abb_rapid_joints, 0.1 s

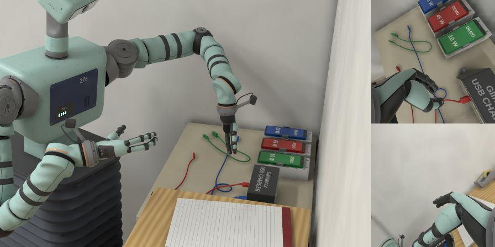R joints 20 20 4 134 -127 61 -126, 430 -94 331, -1 99 10, 100 0 6, 81, tips 13 -10 103, 18 89 104, 3 90 105. L joints 62 87 -62 116 -117 84 -26, 469 316 126, 51 -48 -71, 47 -54 70, 20, tips 13 -23 104, 18 -55 105, 4 -57 105. Torso joints 238. Base. Camera 1261 -1042 955, -53 73 -43, 81 59 2
T_ROB_R: MoveAbsJ [20.4,19.8,3.6,134.0,-127.3,60.6,-126.2], vmax, fine, tool0;
T_ROB_R: g_MoveTo 80.6;
T_ROB_R: Set_thumb [12.6,-10.3,103.3];
T_ROB_R: Set_index [17.8,89.0,104.3];
T_ROB_R: Set_middle [3.4,89.6,105.3];
T_ROB_L: MoveAbsJ [62.2,86.8,-61.8,115.6,-117.5,83.9,-25.7], vmax, fine, tool0;
T_ROB_L: g_MoveTo 20.0;
T_ROB_L: Set_thumb [13.0,-23.4,104.0];
T_ROB_L: Set_index [17.6,-55.0,105.3];
T_ROB_L: Set_middle [3.6,-57.2,104.9];
Set_torso [237.7];
Set_base [0.0,0.0,0.0];

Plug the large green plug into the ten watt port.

T_ROB_L: MoveAbsJ [61.3,89.3,-61.5,116.1,-115.5,86.7,-21.1], vmax, fine, tool0;
T_ROB_L: g_MoveTo 21.7;
T_ROB_L: Set_thumb [13.1,-21.6,103.9];
T_ROB_L: Set_index [17.6,-56.8,105.1];
T_ROB_L: Set_middle [3.6,-56.3,104.9];
